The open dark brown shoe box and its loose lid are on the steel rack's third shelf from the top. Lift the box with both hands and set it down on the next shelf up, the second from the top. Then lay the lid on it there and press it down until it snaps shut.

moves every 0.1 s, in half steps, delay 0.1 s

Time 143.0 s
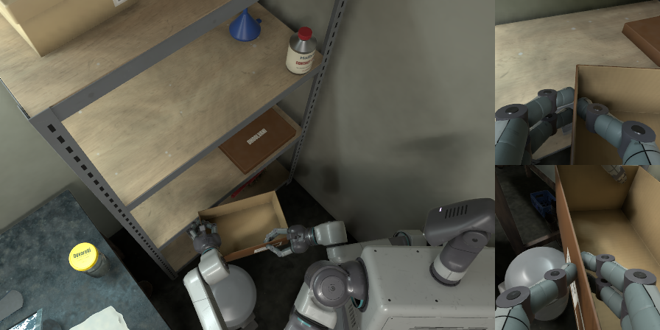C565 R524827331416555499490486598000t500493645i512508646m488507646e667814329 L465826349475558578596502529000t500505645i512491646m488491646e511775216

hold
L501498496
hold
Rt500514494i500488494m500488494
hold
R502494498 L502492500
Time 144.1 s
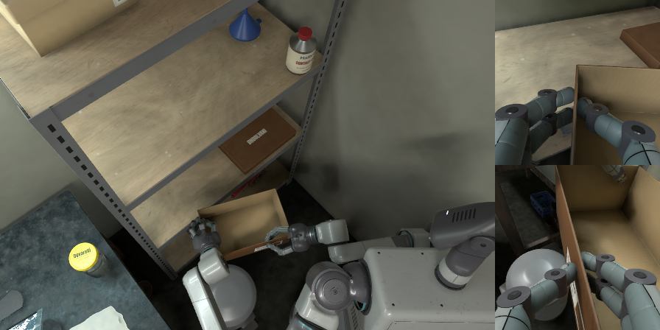C565 R524819331417555500490485598000t500493645i512507646m488507646e668804328 L465819349475557579596501529000t500505645i512491646m488491646e511772215

R502446500e501434494 L502446498500500500500e489470498
R502450500e501436494 L502450500e489470498
R502452500e500438492 L502454500e489470498
R502454498e500438492 L502454498e492470500
R502456498e500438492 L502452498e492470500
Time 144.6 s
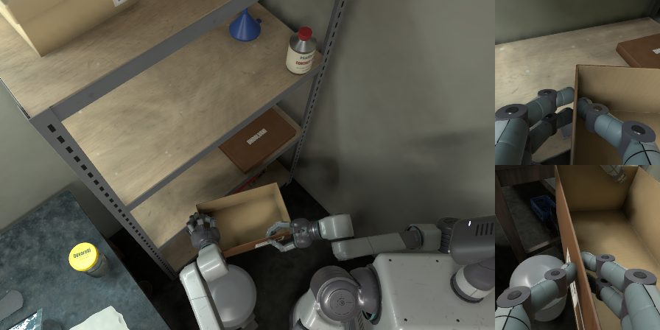C565 R524806331417555500490484598000t500493645i512508646m488507646e668787326 L465806349475556579596501529000t500505645i512491646m488491646e509763214

R502458498e500440492 L502456498e492470500
R502456500e500442492 L502458498e492468500
R502460500e500444492 L502460498e492470500
R502458500e498442492 L502456500e492468500
R502456498e498442492 L502454500e492466500
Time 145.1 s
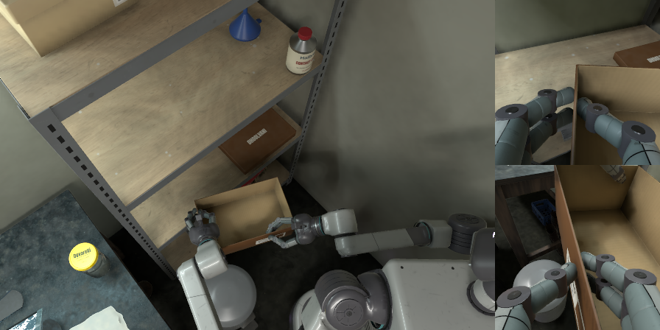C565 R524796331417555500490484598000t500493645i512508646m488507646e669772324 L465795349475556579596501529000t500505645i512491646m488491646e507755213

R502454498e498442492 L502454498e492466500
R502456500e498444492 L502456498e492466500
R502458500e498444492 L502458500e492466502
R502458498e499446494 L502456500e492464502
R502456498e499446494 L502454498e492464500
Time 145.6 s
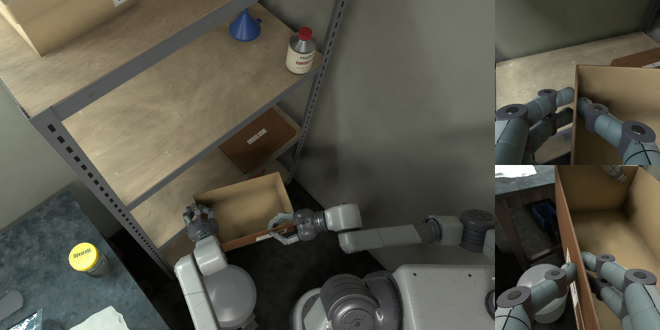C565 R524785331417555500489484598000t500493645i512508646m488507646e669757322 L465784349475556579596501529000t500505645i512491646m488491646e505746213

R502460498498502500500e499448494 L502460498e492464500
R502458500e498448492 L502460498498500500500e492462500
R502464500e498450492 L502464498e492462502
R502472498e496454491 L504472497e494466501
R502484498e497472494 L504482497e494476501
